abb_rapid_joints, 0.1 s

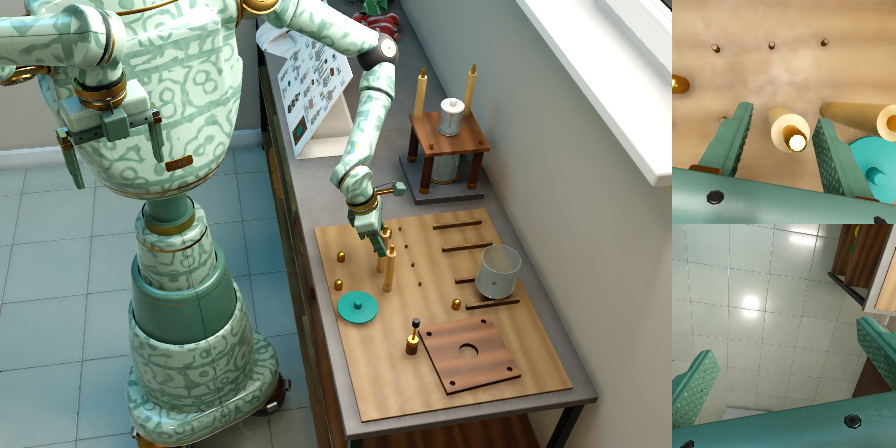R joints 131 35 -107 92 -98 118 -166, 430 -180 617, 1 0 -100, 0 100 0, 110. L joints 35 57 -79 99 49 -80 -43, 363 381 102, 24 31 -92, 80 -61 0, 49. Torso joints 530. Base. Camera 1282 -358 1314, -59 39 -70, 53 85 3
T_ROB_R: MoveAbsJ [130.9,34.8,-106.6,92.3,-98.4,118.4,-165.6], vmax, fine, tool0;
T_ROB_R: g_MoveTo 110.0;
T_ROB_L: MoveAbsJ [35.1,56.9,-79.3,99.4,49.4,-79.6,-43.4], vmax, fine, tool0;
T_ROB_L: g_MoveTo 48.8;
Set_torso [529.7];
Set_base [0.0,0.0,0.0];

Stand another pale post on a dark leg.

T_ROB_L: MoveAbsJ [35.1,56.9,-79.3,99.3,49.4,-79.5,-43.5], vmax, fine, tool0;
T_ROB_L: g_MoveTo 9.8;
